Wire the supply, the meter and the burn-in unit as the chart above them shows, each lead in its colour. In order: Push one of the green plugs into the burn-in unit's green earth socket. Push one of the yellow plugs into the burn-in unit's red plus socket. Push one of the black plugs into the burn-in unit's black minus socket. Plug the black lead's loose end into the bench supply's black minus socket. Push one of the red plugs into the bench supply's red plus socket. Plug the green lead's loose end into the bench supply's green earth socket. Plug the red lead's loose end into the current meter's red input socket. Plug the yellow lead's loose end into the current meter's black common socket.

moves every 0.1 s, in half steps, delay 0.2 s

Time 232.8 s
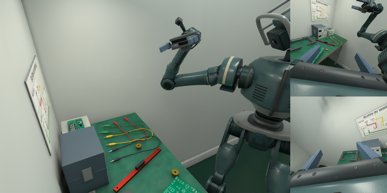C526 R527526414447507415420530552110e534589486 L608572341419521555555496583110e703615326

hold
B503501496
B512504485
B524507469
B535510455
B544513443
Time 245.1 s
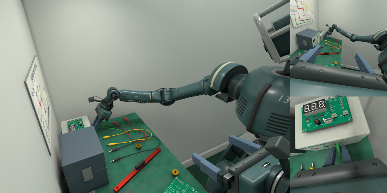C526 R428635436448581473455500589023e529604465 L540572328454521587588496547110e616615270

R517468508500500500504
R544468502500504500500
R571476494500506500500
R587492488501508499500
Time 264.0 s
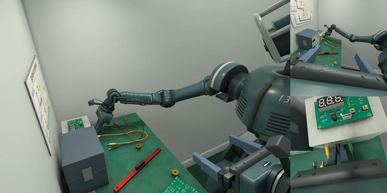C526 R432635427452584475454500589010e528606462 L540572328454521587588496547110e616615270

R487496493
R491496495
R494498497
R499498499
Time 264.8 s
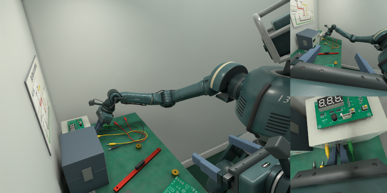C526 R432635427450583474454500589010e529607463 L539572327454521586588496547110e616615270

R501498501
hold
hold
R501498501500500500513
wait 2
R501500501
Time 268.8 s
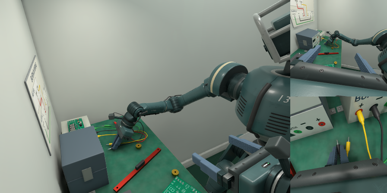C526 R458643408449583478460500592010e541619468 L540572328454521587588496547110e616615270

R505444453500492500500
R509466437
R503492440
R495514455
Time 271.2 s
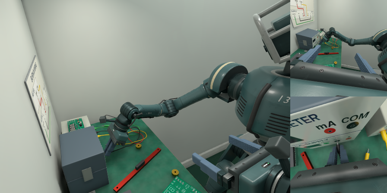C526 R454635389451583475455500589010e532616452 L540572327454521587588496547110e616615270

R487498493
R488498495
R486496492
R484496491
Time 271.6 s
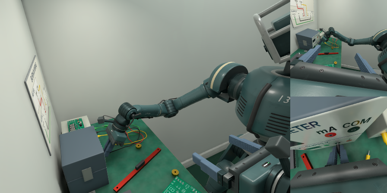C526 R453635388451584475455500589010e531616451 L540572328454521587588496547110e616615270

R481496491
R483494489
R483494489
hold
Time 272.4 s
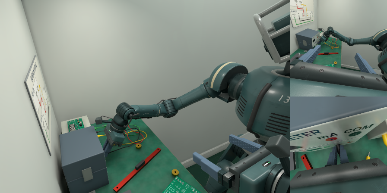C526 R452635388452585476455500589010e529615449 L540572328454521587588496547110e616615270

R500498500
R503498503
hold
R504498501
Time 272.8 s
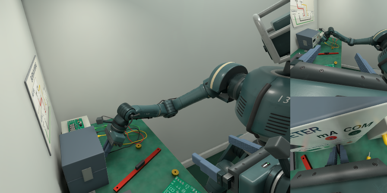C526 R452635388450583475455500589010e530616450 L539572327454521586588496547110e616615270

hold
hold
R501498501500500500513
hold
hold
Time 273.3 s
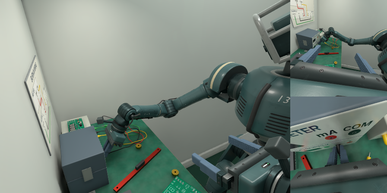C526 R452635388450583474455500589012e530616450 L539572327454521587588496547110e616615270

R501498501
R507486504
R513470509500502500504
R515464525501512499500
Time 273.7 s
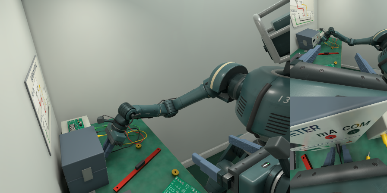C526 R452635388450583474455500589023e531616451 L540572327454521587588496547110e616615270

R516468542501522499500
R512482555501530499500
R510496560501536499500
R508504559500538497500e510496528
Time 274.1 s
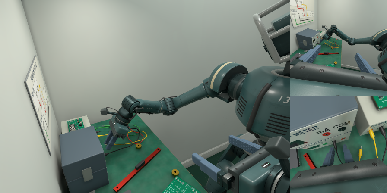C526 R455628395448583481465500594027e531614454 L540572327454521587588496547110e616615270

R508504559500538497500e504482539
R507502561501538499500e499470545
R508504559501538499500e499468543
R508502559500538500500e502472537
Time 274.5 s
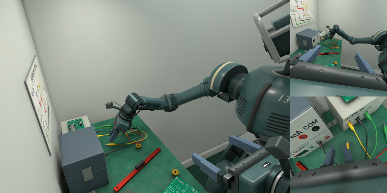C526 R457628409446584498496500600027e532611463 L540572327454521587588496547110e616615270

R508502559499538499500e501472534
R510504560500538497500e500468533
R510504560500538497500e500468530
R511502559501538499500e503470530
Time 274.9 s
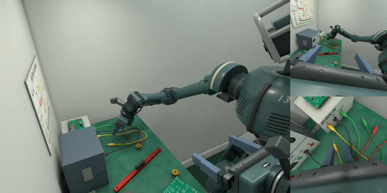C526 R459628421447584511521501598027e533607469 L540572327454521587588496547110e616615270

R511502559501538499500e502476524
R511502559499538499500e504476522
R511502559499538499500e505478521
R511502559500538497500e505480518
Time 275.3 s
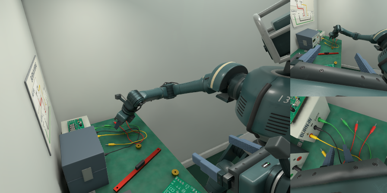C526 R462629434453585525548500588027e533600476 L540572327454521587588496547110e616615270

R512504558500538497500e504478517
R512502558500538500500e504480517
R512502558500538500500
R512502558499538499500
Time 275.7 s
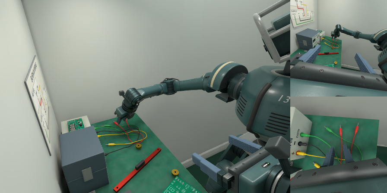C526 R464630446463586537571500570027e534595480 L540572327454521587588496547110e616615270

R511502556499536499500e505482513
R511502553500534497500e505482513
R512502546500532500500e505490510
R509502535500524500500e505496507
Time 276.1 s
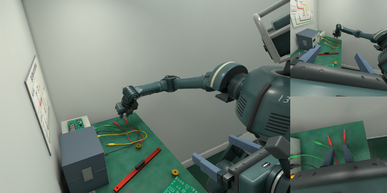C526 R467630459475586545588500548027e536592483 L540572327454521587588496547110e616615270

R505500524500516500500e502496504
R503500511500508500500
hold
hold
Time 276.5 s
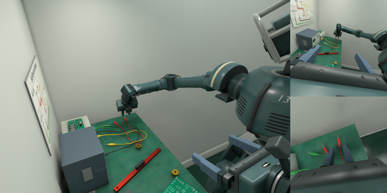C526 R469630465483586548594500533027e537591485 L540572327454521587588496547110e616615270

R496510510
R492522520500502500500
R490532526
R488538525
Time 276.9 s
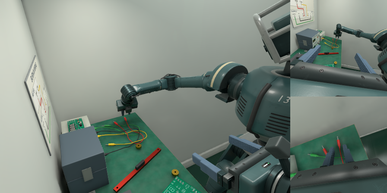C526 R468632467483586548595500533027e537591485 L540572327454521587588496547110e616615270

R492538520
R496534513
R499530507
R497526503
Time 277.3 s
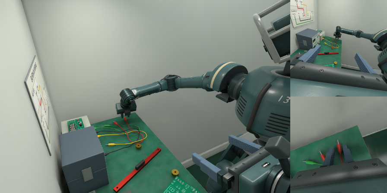C526 R466640472484586548595500532027e538592486 L540572327454521587588496547110e616615270

R499518501
R500508500500500500473
R500502500
hold
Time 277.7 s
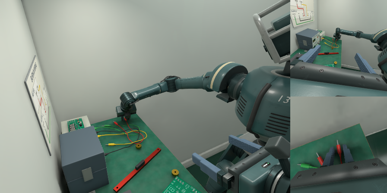C526 R466644473484586548595500532027e538594486 L540572327454521587588496547110e616615270

hold
hold
hold
R500484497500498500500
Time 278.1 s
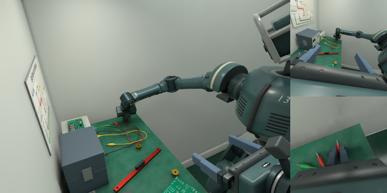C526 R466644473484586548595500532010e538594486 L540572327454521587588496547110e616615270

R500464494500496500500
R497440492500492500500
R497426489500490500500
R495420482500486500500
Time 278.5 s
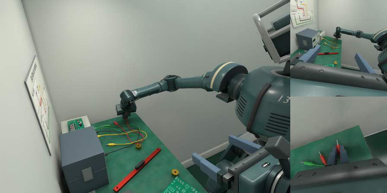C526 R466639472483586548594500534010e538593486 L540572327454521587588496547110e616615270

R493422475500480500500
R493436463500472500500
R491452454500466500500
R489464449500464500500
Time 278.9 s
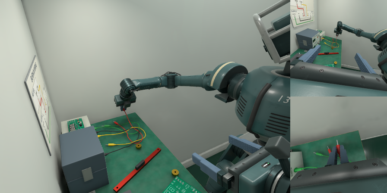C526 R464622467476586545589500546010e537588487 L540572327454521587588496547110e616615270

R491472448500464500500
R491478448500462500500
R491482448499462499500
R492486447499464499500
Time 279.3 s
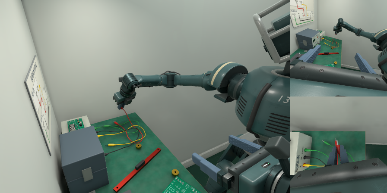C526 R462615455464586536571500571010e535586485 L540572327454521587588496547110e616615270

R492490447500464500500
R492492447500462500500
R492494447500462500500
R492496447499464501500
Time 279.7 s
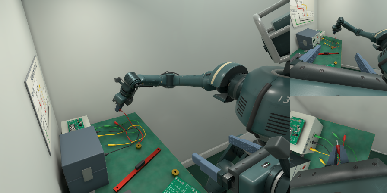C526 R461612445457586526552500586010e533587483 L540572327454521587588496547110e616615270

R492500447497464500500
R495502446499462499500
R495506446500462500500
R495508446499464501500
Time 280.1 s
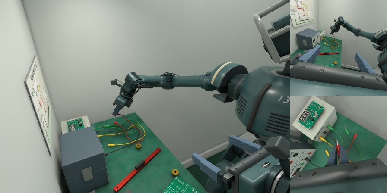C526 R459612433451586513526500597010e532587481 L540572327454521587588496547110e616615270

R495512446499464501500
R495518446500464500500
R495522446500464500500
R495526446500462500500
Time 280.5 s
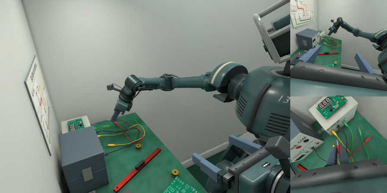C526 R458614421449586499498500600010e530589478 L540572327454521587588496547110e616615270

R496530448500462500500
R497534451499466499500
R495536455497470500500
R493536461499476501500
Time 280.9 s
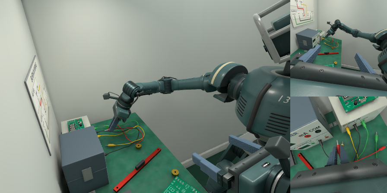C526 R457620410452586485471500596010e529592475 L540572327454521587588496547110e616615270

R493538469500484500500
R492540476500490500500
R491542481
R491538486500498500500
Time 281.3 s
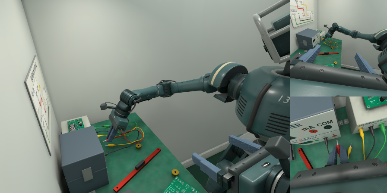C526 R455628402455586477456500590010e528595471 L540572327454521587588496547110e616615270

R493532490
R496518496
hold
hold
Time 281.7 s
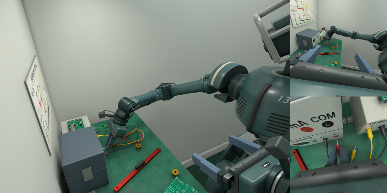C526 R453636399455586477454500589010e527598468 L540572327454521587588496547110e616615270

hold
hold
R493498496
R488498492
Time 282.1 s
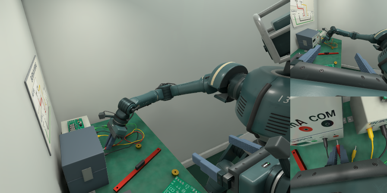C526 R453636399455586477454500589010e527598468 L540572327454521587588496547110e616615270

R488500492
R491500495
R491500495
R490500496
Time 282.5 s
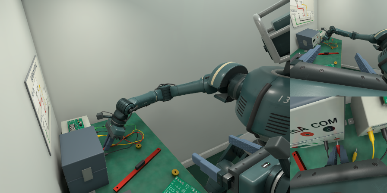C526 R451636398455586477454500589010e526599466 L540572327454521587588496547110e616615270

hold
hold
hold
R494502497
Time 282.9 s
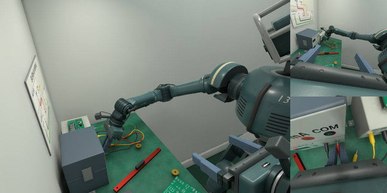C526 R450635397455586477454500589010e526598464 L540572327454521587588496547110e616615270

R491502495
R490502493
R488502495
R488500495
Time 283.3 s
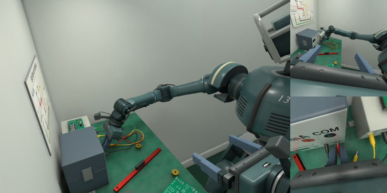C526 R449635397455586477455500589010e525598463 L540572327454521587588496547110e616615270

R487500493
R486500492
R484498491
R484498491
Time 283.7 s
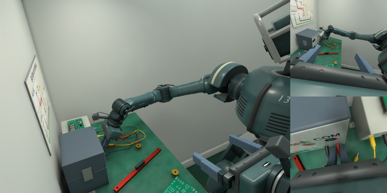C526 R447635396456587477454500589010e524598461 L540572328454521587588496547110e616615270

R484496491
R483496489
hold
R484496491
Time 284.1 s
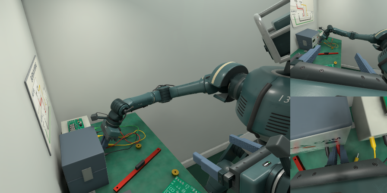C526 R447635396457588478455500589010e524598460 L540572328454521587588496547110e616615270

R487498493
R491498495
R494500497
R497500497
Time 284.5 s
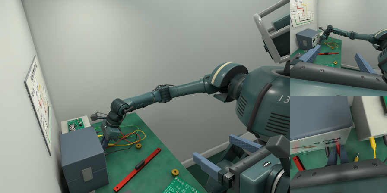C526 R447635396457587478455500589010e523598460 L540572328454521586588496547110e616615270

R500502500
hold
hold
R503500500
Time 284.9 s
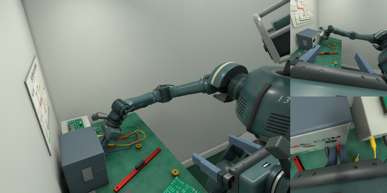C526 R447636396455586477455500589010e524598461 L540572327454521586588496547110e616615270

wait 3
R503500500500500500513
hold
R501500501
R499498501
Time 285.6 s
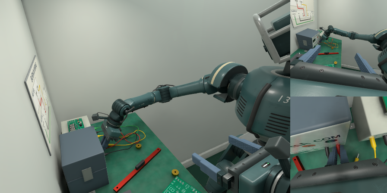C526 R447636396455586477455500589012e524598462 L540572327454521587588496547110e616615270

R504486504
R512470511500502500503
R514462535500506500500
R510468560499512501500
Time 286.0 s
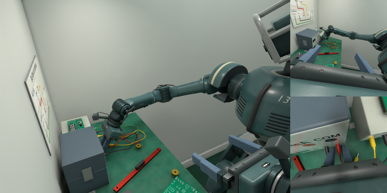C526 R448635396455586477455500589023e524598462 L540572327454521587588496547110e616615270

R504484588500520503500
R499498602500526503500
R495504609499528504500
R495506609499528504500
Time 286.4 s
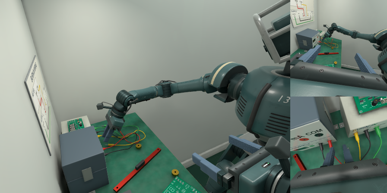C526 R450628409452585481463500593026e528595472 L540572327454521587588496547110e616615270

R496506611499528504500
R495506609499526504500
R494506604500526503500
R497506592500524503500
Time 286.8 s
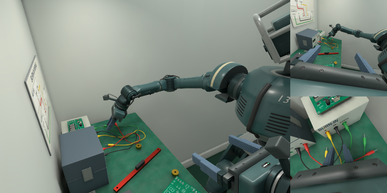C526 R449629432446584491483500599026e536591485 L540572327454521587588496547110e616615270

R499504569500518503500
R498502547501512501500
R500502524
hold
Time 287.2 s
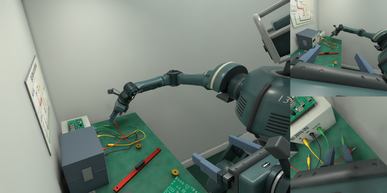C526 R448630452443582500500500600026e543586493 L540572328454521587588496547110e616615270

R500500500
hold
R497502500
R489510500
R477520498
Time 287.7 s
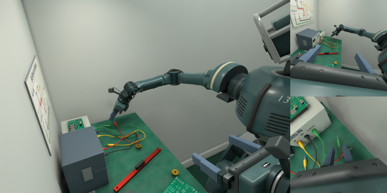C526 R448630455443582502502500600026e544586493 L540572327454521587588496547110e616615270

R470530497499502501500
R470536500
R477538501
R486534501
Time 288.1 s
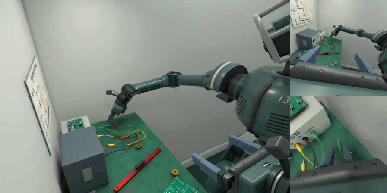C526 R444634455443582502503500600026e541589490 L540572327454521587588496547110e616615270

R493530499
R497526500
R499518499
R500506500500500500474
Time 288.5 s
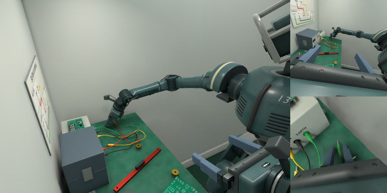C526 R440642455443582502503500600026e539593487 L540572327454521587588496547110e616615270

R500502500
hold
R500502500
hold
